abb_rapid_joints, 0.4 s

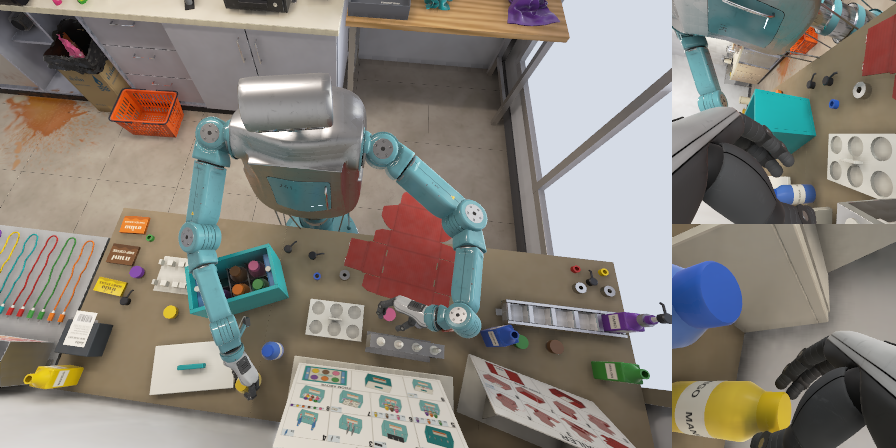R joints 69 10 -62 48 39 -39 -23, 723 -104 145, 47 -29 -84, 59 80 5, 48, tips 15 15 124, 21 78 125, 4 78 125. L joints 69 60 -54 76 124 -90 -123, 498 321 262, 38 -36 -85, 60 80 -6, 43, tips 15 -18 125, 21 -76 126, 4 -75 125. Torso joints 326. Base. Camera 597 178 1205, -38 -5 -93, -11 99 -1
T_ROB_R: MoveAbsJ [69.1,10.0,-62.3,48.3,39.1,-38.9,-23.5], vmax, fine, tool0;
T_ROB_R: g_MoveTo 47.8;
T_ROB_R: Set_thumb [15.2,15.3,124.4];
T_ROB_R: Set_index [20.7,78.2,125.2];
T_ROB_R: Set_middle [3.7,78.0,125.4];
T_ROB_L: MoveAbsJ [68.8,59.9,-54.2,75.8,123.7,-89.8,-122.8], vmax, fine, tool0;
T_ROB_L: g_MoveTo 42.5;
T_ROB_L: Set_thumb [15.1,-18.1,124.6];
T_ROB_L: Set_index [21.4,-75.8,125.9];
T_ROB_L: Set_middle [3.9,-75.4,125.5];
Set_torso [326.3];
Set_base [0.0,0.0,0.0];

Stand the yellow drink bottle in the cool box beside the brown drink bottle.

T_ROB_R: MoveAbsJ [69.1,10.0,-62.3,48.3,39.1,-39.0,-23.5], vmax, fine, tool0;
T_ROB_R: g_MoveTo 35.5;
T_ROB_R: Set_thumb [15.3,22.3,124.4];
T_ROB_R: Set_index [20.7,72.2,125.3];
T_ROB_R: Set_middle [3.7,72.0,125.4];
T_ROB_L: g_MoveTo 42.3;
T_ROB_L: Set_thumb [15.1,-18.2,124.6];
T_ROB_L: Set_index [21.4,-75.6,125.8];
T_ROB_L: Set_middle [3.9,-75.3,125.5];
Set_base [-0.2,0.2,0.0];
